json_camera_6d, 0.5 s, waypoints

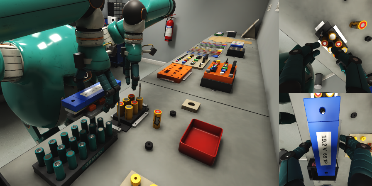R -115 18 440, -4 88 48, 87 27 -42, 70, tips 0 -45 145, 12 42 146, -12 42 147. L -26 -37 615, -4 88 47, 25 47 -85, 29, tips 0 23 146, 12 -22 147, -12 -22 147. Base. Camera 383, 4 -88 -47
{"right": {"position": [-0.115, 0.018, 0.440], "rotation": [0.500, -0.396, 0.770, 0.865, 0.270, -0.423], "gripper": 0.070, "thumb": [0.000, -0.045, 0.145], "index": [0.012, 0.042, 0.146], "middle": [-0.012, 0.042, 0.147]}, "left": {"position": [-0.026, -0.037, 0.615], "rotation": [0.967, -0.082, 0.242, 0.252, 0.468, -0.847], "gripper": 0.029, "thumb": [0.000, 0.023, 0.146], "index": [0.012, -0.022, 0.147], "middle": [-0.012, -0.022, 0.147]}, "base": [0.000, 0.000, 0.000]}

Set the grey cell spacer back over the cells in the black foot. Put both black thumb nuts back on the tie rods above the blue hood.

{"right": {"position": [-0.096, 0.004, 0.469], "rotation": [0.513, -0.392, 0.764, 0.858, 0.276, -0.434], "gripper": 0.055, "thumb": [0.000, -0.022, 0.142], "index": [0.012, 0.023, 0.143], "middle": [-0.012, 0.024, 0.144]}, "left": {"position": [0.053, -0.047, 0.595], "rotation": [0.647, -0.336, 0.684, 0.761, 0.330, -0.558], "gripper": 0.030, "thumb": [0.000, 0.024, 0.146], "index": [0.012, -0.023, 0.147], "middle": [-0.012, -0.022, 0.147]}, "base": [0.000, 0.000, 0.000]}
